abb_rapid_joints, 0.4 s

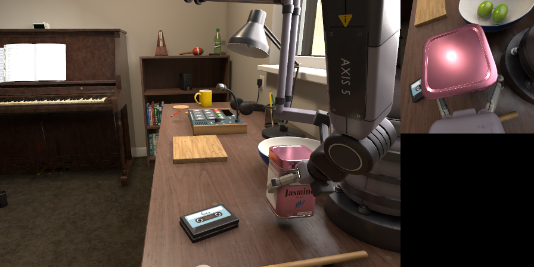R joints 8 61 144 -81 36 36, 133 -135 845, -50 -51 -70, -71 71 -1, 73. Camera 583 4 1091, -74 -60 -30, -63 78 -1
MoveAbsJ [8.0,60.6,144.5,-81.2,35.7,36.4], vmax, fine, tool0;
g_MoveTo 73.0;

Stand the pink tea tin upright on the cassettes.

MoveAbsJ [8.3,60.2,144.4,-81.3,36.2,35.6], vmax, fine, tool0;
g_MoveTo 60.5;
